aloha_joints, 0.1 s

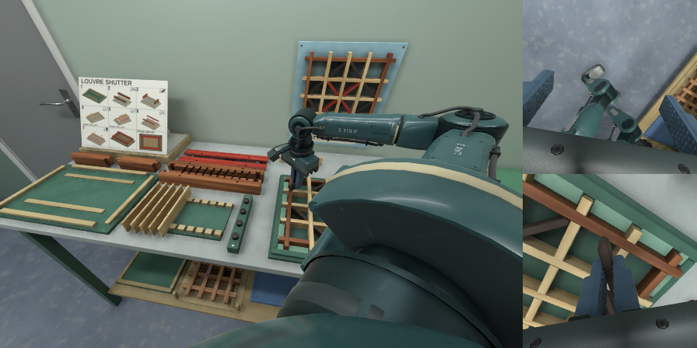R joints 86 101 -94 113 -95 84 -62, 305 -505 84, -1 -5 -100, 96 -27 1, 9. L joints 102 94 -96 128 -87 95 81, 308 387 147, 0 0 -100, 72 -69 0, 110. Torso joints 404. Base. Head -50 38. Camera 84 -66 494, 51 -60 -62, -77 -64 0
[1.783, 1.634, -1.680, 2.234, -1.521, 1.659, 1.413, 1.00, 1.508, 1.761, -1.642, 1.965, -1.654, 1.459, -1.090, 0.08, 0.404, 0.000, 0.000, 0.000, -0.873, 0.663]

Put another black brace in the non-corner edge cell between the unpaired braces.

[1.785, 1.633, -1.677, 2.234, -1.518, 1.663, 1.413, 1.00, 1.500, 1.809, -1.679, 2.044, -1.674, 1.433, -1.075, 0.00, 0.402, 0.000, 0.000, 0.000, -0.872, 0.663]
